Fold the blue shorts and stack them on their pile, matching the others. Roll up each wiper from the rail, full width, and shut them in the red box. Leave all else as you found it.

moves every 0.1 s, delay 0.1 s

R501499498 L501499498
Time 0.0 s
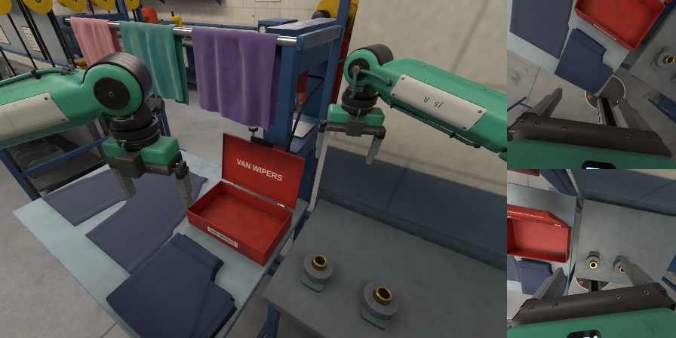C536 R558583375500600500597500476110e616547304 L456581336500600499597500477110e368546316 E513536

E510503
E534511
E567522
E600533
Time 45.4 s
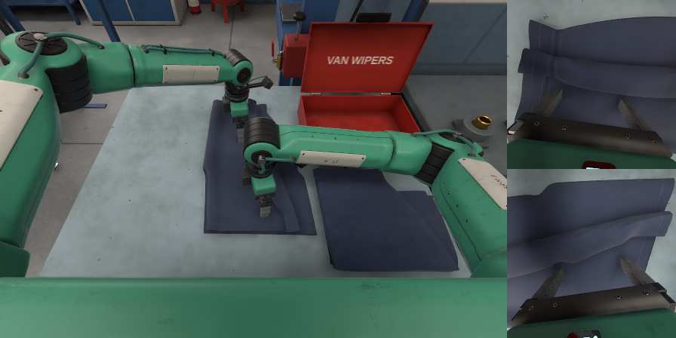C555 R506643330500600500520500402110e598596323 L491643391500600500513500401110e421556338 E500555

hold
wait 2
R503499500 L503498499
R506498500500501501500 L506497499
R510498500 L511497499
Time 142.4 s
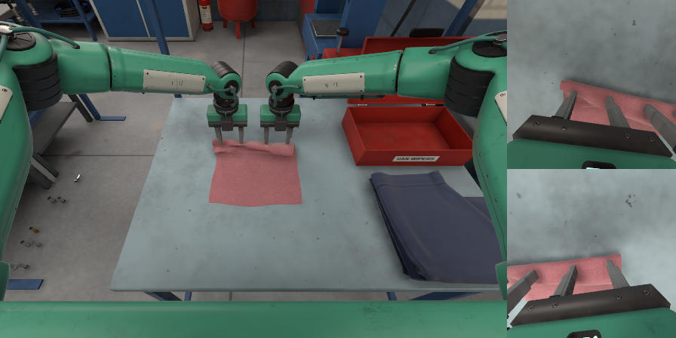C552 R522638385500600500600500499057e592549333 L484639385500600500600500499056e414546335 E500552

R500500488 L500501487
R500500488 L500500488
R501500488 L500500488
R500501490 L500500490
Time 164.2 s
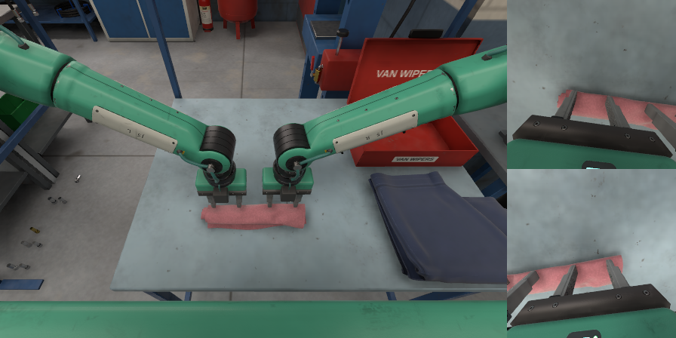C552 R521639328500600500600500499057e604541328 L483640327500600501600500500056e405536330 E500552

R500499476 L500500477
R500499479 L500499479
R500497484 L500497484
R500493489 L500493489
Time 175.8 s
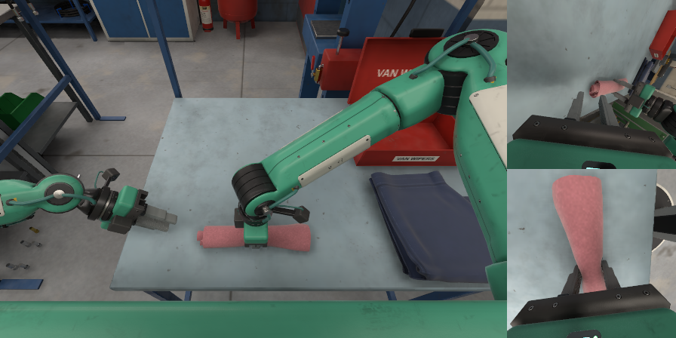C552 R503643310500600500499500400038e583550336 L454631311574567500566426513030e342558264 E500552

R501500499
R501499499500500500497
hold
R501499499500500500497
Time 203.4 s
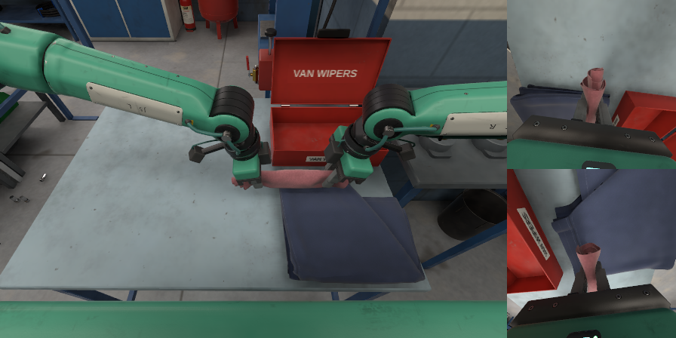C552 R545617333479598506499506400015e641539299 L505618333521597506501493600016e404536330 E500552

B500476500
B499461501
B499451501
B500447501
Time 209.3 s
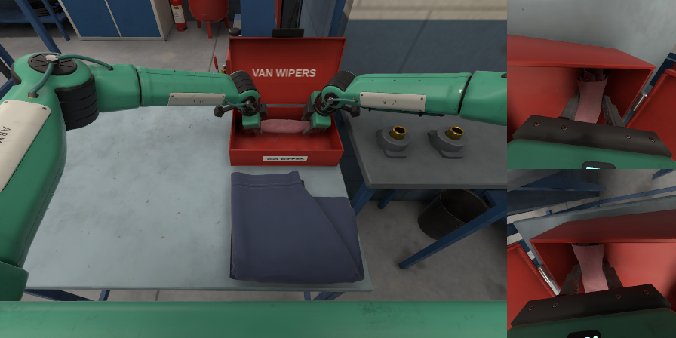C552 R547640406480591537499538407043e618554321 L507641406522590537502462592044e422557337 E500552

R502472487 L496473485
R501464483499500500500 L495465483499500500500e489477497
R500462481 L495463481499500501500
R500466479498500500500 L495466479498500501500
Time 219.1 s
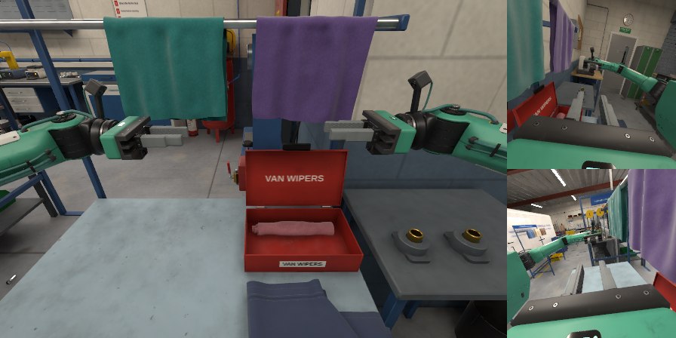C530 R537541360400500501501500600030e645548285 L468545361600500499499500400031e351553289 E500530

B501564498
B502562498
B502558499
B501549499
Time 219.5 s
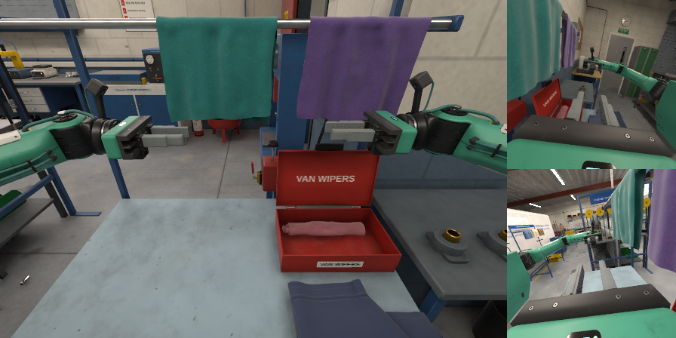C530 R538541360400500501501500600030e647548285 L469545361600500499499500400031e353553289 E500530

B500539499
B500527499
B500513499
hold
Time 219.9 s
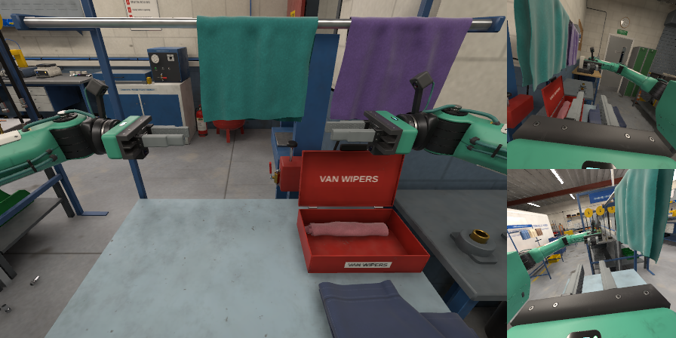C530 R538541360400500501501500600030e650548285 L469545361600500499499500400031e357553289 E500530

hold
hold
hold
hold
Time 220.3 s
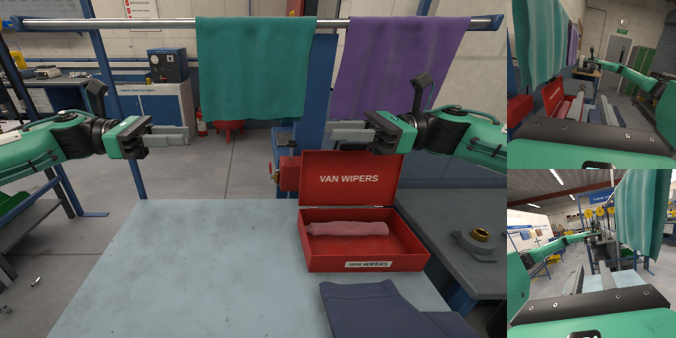C530 R538541360400500501501500600030e648548285 L469545361600500499499500400031e355553289 E500530

hold
hold
hold
hold
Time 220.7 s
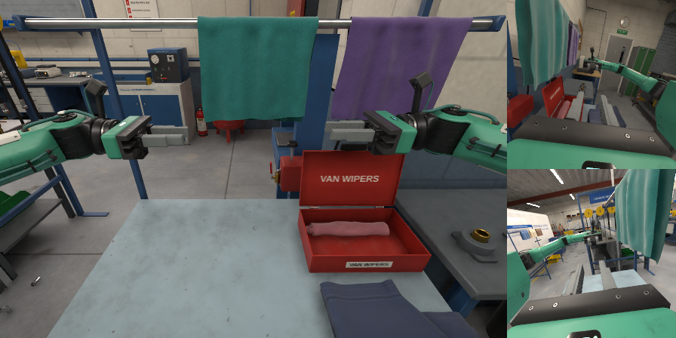C530 R538541360400500501501500600030e649548285 L469545361600500499499500400031e355553289 E500530

hold
R499499505 L499499505
R499499514 L499499513
R499499523 L500500522
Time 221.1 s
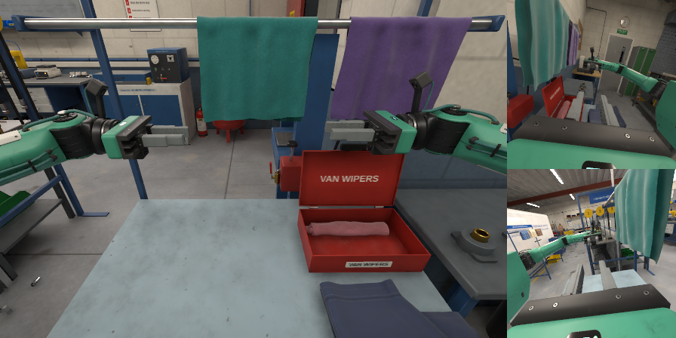C530 R538541362400500501501500600030e648548287 L469545362600500499499500400031e357553291 E500530

R499499529 L499500528500499500500
R498498532500499500500 L499500530
R498498532 L499499530
R498498532 L499499530
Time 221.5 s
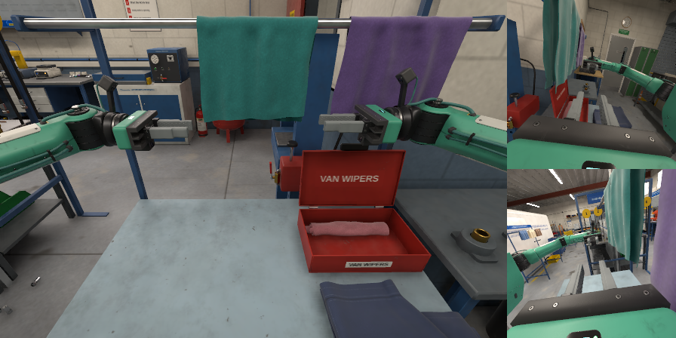C530 R537541374400500500500500600030e641547296 L468546374600500499499500400031e363553298 E500530

R498498531 L499499529500499500500
R498499525 L499500523
R499499517 L499499516
R499499508 L500499507
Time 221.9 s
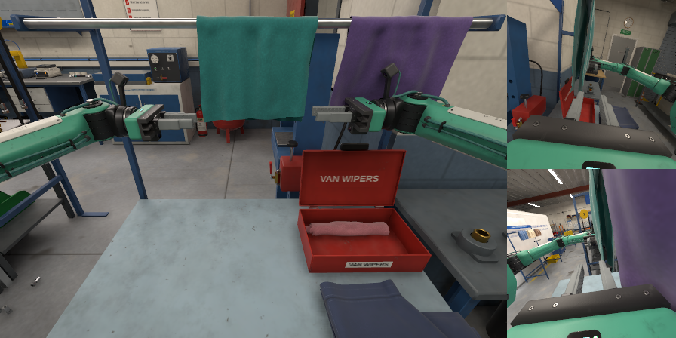C530 R536541386400500500500500600030e634547304 L468546386600500500500500400031e368553304 E500530

R500498501 L500498501
hold
hold
hold
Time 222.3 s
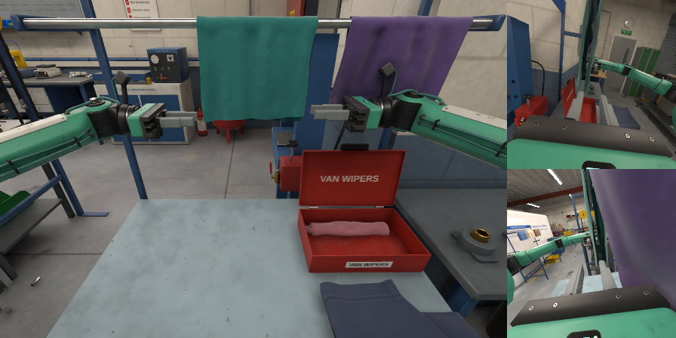C530 R536541388400500500500500600030e633547304 L468546387600500500500500400031e369553305 E500530

hold
hold
hold
hold
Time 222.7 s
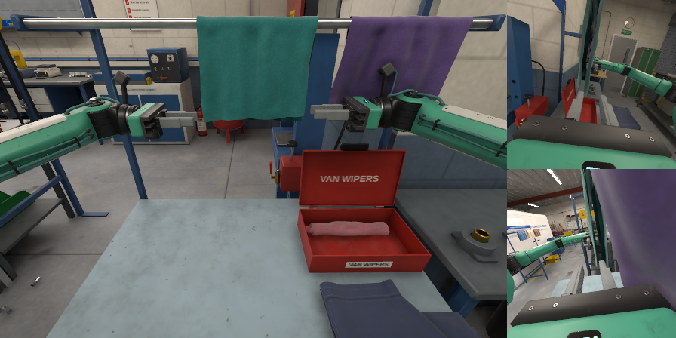C530 R536541388400500500500500600030e633547304 L468546387600500500500500400031e369553305 E500530

R500499499
hold
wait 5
R498499499 L502500499
R496500499e496498503 L505500499
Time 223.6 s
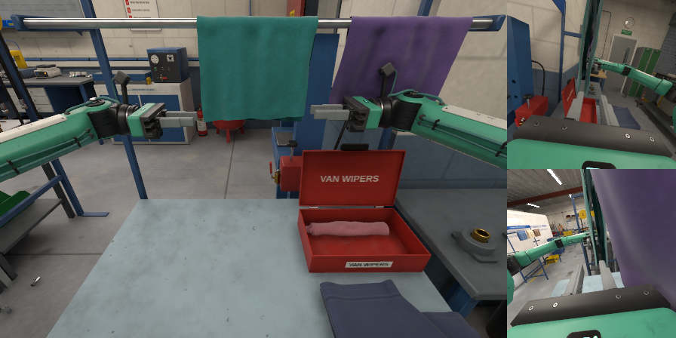C530 R536541388400500500500500600030e633547304 L468546387600500500500500400031e369553305 E500530

R493500499e495498504 L508499499
R491500498e494500506 L509499499
R490500498500499501500e494500505 L510499499
R491500498e493501507 L511500499
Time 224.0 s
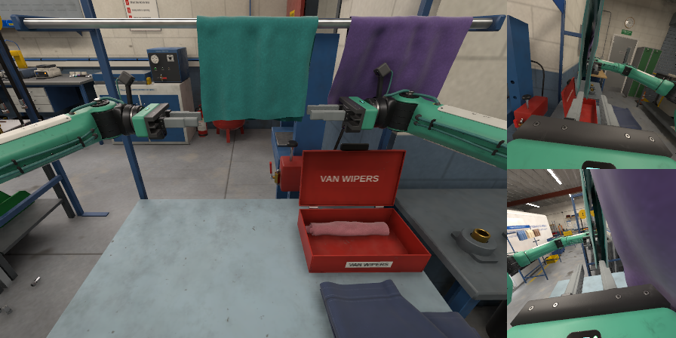C530 R533541388400500500500500600030e632546306 L471546387600500500500500400031e370553306 E500530

R491499499500500500500 L511499499
R490499498 L510499499
R490498498 L510498499
R491499498 L510499499
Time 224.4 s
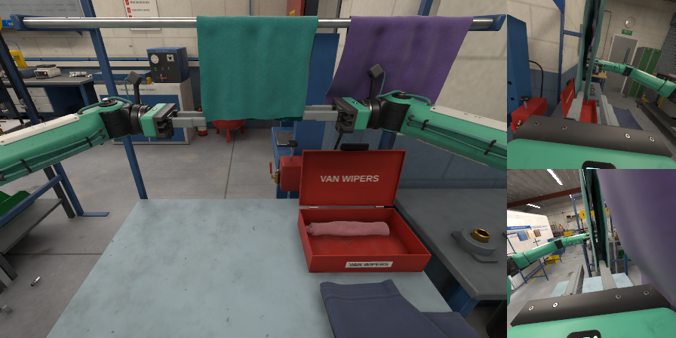C530 R529541388400500499499500600030e630546307 L476546388600500500500500400031e372553308 E500530

R493499498 L509499500
R495499498 L506499500
L503499499
hold
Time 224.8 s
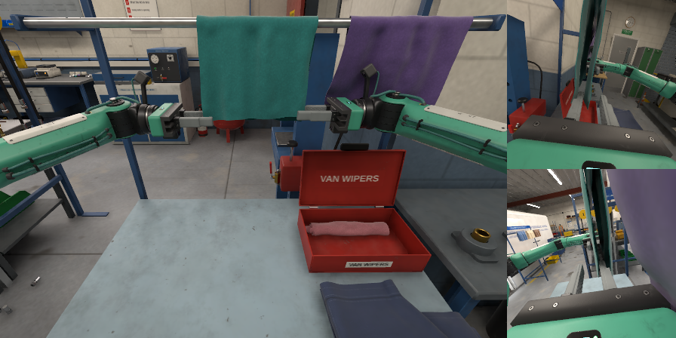C530 R526541388400500499499500600030e629546308 L479546388600500500500500400031e374552309 E500530

hold
hold
hold
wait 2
R500499499500500500470 L500499498500499499470
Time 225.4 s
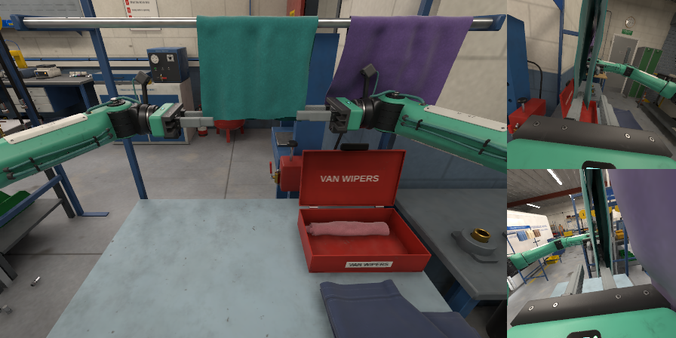C530 R526541388400500500500500600030e629546308 L479546388600500500500500400031e374552309 E500530

hold
L500499499500500500500
hold
L500499499
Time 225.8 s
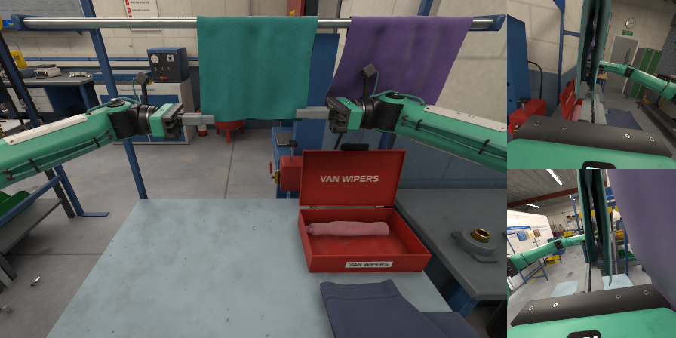C530 R526541388400500500500500600002e629546308 L479546388600500501501500400002e373553309 E500530

hold
hold
hold
hold
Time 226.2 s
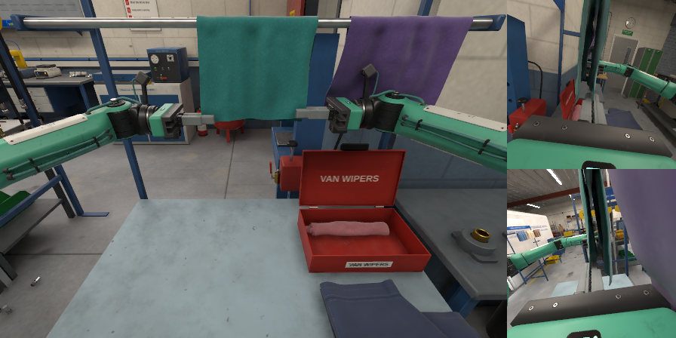C530 R526541388400500500500500600002e629546308 L479546388600500501501500400002e373553309 E500530

L500499498
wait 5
R500500493 L500498493e499498499
R500500486 L499498486e494497494
R500500478 L499498478
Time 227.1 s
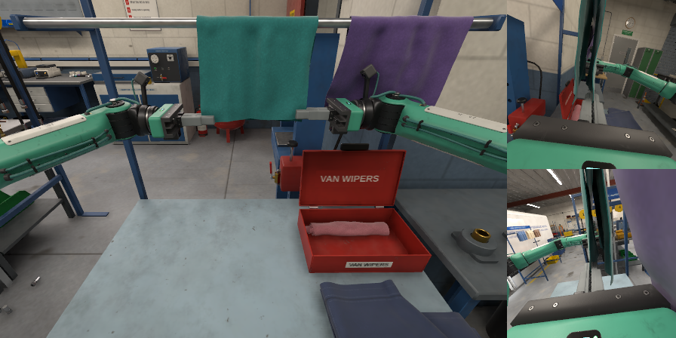C530 R526542385400500500500500600002e631546306 L479546385600500501501500400002e372552307 E500530

R501501473 L500498473
R501502472 L500498472
R501503472 L499499472
R500502472 L499499472
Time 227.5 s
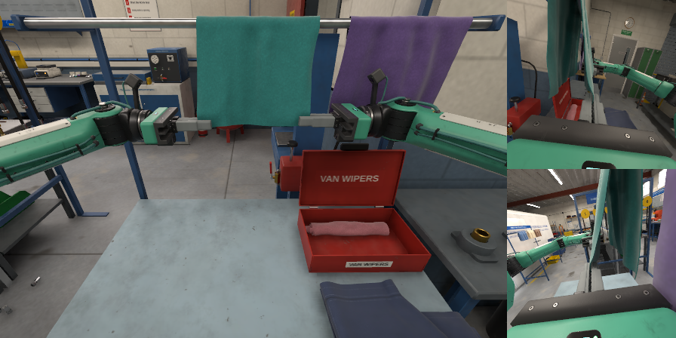C530 R527542375400500500500500600002e638547300 L479545375600500501501500400002e365552301 E500530

R501502472 L499498472
R501502472 L500498471
R501502472 L500498472
R501501477 L499498477
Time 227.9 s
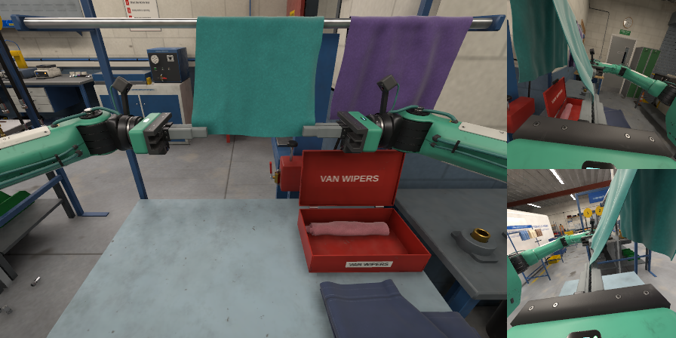C530 R527544363400500500500500600002e643548293 L478545363600500501501500400002e360552295 E500530

R500501483 L499499483
R500501491 L500500491
R500500497
hold
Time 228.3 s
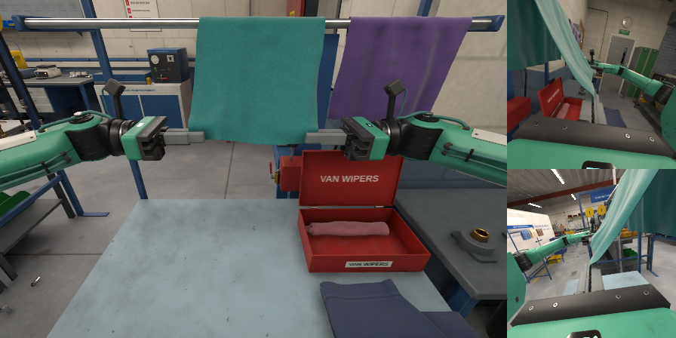C530 R527544359400500500500500600002e645549291 L478545359600500501501500400002e358553293 E500530

L500499499
hold
hold
hold
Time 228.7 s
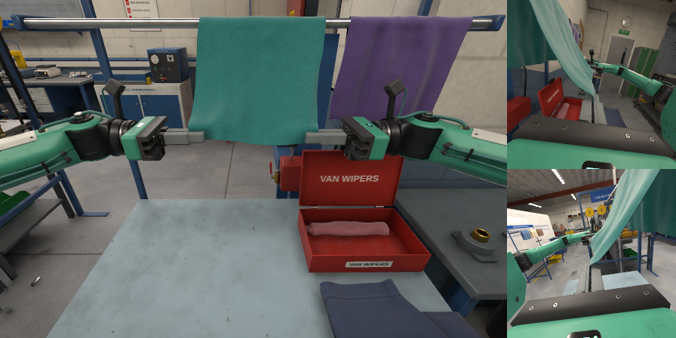C530 R527544359400500499499500600002e645549291 L478545359600500501501500400002e358553293 E500530

hold
hold
hold
hold
